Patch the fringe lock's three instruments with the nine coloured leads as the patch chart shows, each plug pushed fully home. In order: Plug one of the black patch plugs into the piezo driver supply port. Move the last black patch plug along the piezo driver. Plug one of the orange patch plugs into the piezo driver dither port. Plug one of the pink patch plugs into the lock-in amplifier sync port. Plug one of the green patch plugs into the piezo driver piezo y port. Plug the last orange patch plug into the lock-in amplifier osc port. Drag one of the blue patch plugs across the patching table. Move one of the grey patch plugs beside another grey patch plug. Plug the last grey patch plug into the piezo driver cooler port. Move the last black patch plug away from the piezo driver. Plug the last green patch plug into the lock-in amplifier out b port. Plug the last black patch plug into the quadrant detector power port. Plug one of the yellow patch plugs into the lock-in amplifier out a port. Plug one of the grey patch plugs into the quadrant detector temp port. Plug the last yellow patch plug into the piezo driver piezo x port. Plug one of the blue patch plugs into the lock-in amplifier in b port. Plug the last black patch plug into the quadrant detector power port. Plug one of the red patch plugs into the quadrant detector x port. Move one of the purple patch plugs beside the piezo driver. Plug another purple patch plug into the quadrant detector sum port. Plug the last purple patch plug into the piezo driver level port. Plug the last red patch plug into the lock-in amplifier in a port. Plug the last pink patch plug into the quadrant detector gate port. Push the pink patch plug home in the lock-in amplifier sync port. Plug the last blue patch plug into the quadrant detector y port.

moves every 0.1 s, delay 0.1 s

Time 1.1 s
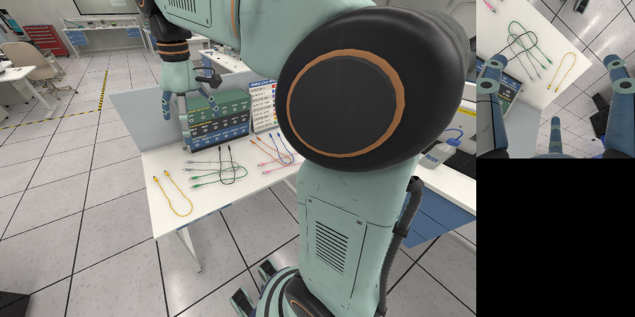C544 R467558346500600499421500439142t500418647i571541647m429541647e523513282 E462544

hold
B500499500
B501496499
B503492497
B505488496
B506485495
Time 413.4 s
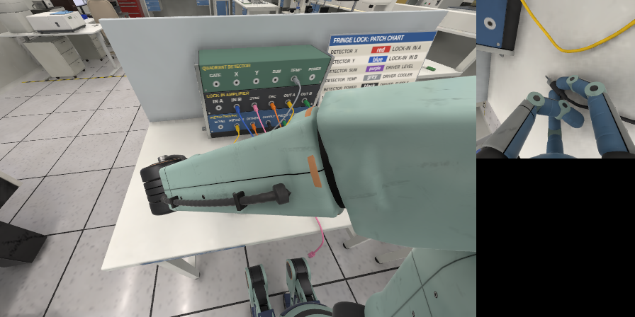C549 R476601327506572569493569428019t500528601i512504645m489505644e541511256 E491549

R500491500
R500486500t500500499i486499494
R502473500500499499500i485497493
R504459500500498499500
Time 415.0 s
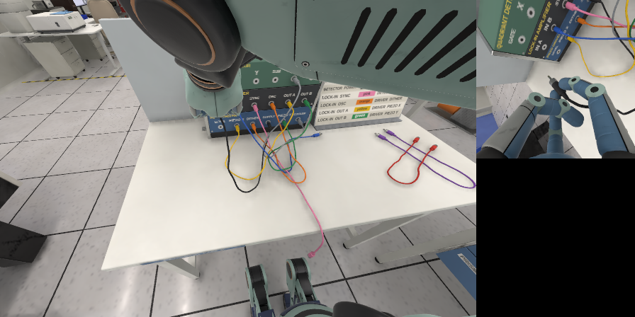C549 R487547328490573568511569428020t500528602i512508646m489506645e568508241 E491549

hold
B500497500
B500493500
B500487500
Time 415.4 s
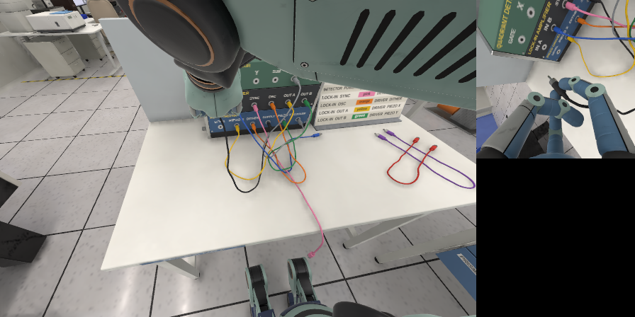C549 R487547328490573568511569428020t500528602i512508646m489506645e568508241 E491549

B500482500
B500478500
B500474500
B500470500
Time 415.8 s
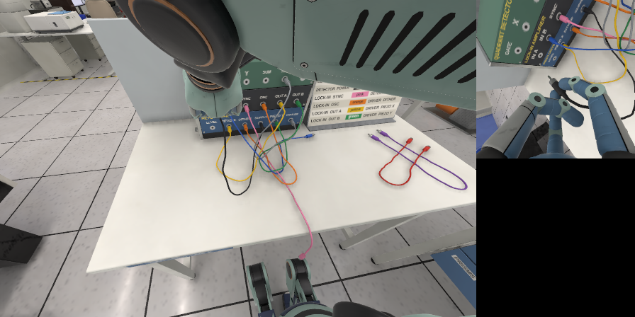C549 R487547328490573568511569428020t500528602i512508646m489506645e567508241 E491549

B500467500
B500466500
B500465500
B500463500
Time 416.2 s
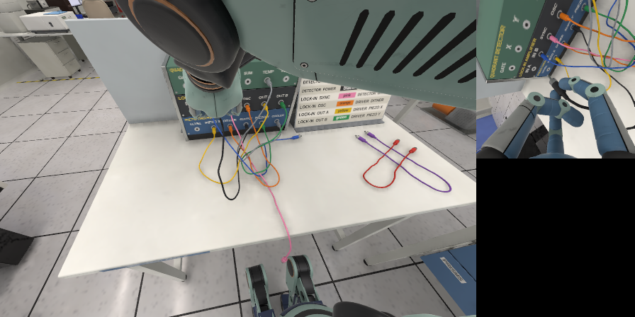C549 R487547328490573568510569428020t500528602i512508646m489506645e568508241 E491549

B500463500
B500464500
B500466500
B500469500
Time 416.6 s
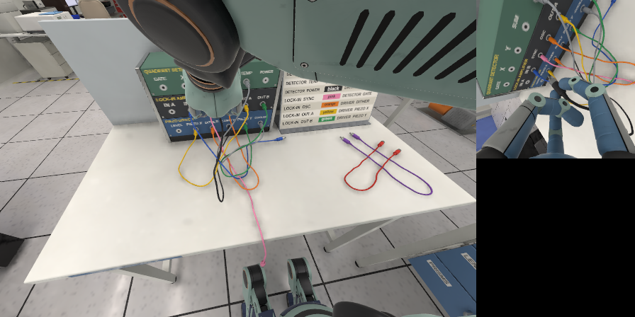C549 R487547328490573568510569428020t500528602i512508646m489506645e568508241 E491549

B500472500
B500476500
B500480500
B500484500
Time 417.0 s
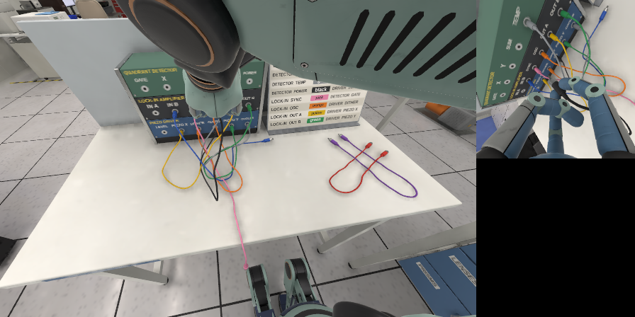C549 R487547328490573568510569428020t500528602i512508646m489506645e568508241 E491549

B500488500
B500494500
hold
hold
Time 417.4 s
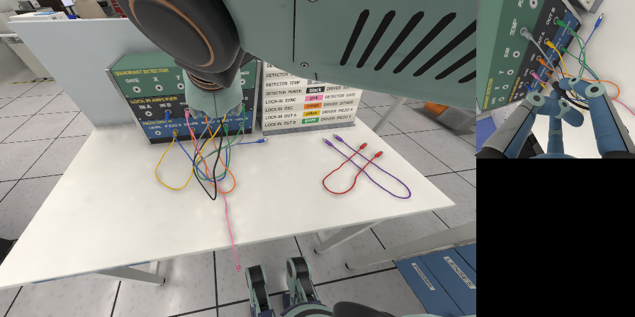C549 R487547328490573568510569428020t500528602i512508646m489506645e568508241 E491549

hold
hold
hold
R508500509499500500500
R518500520498499499500
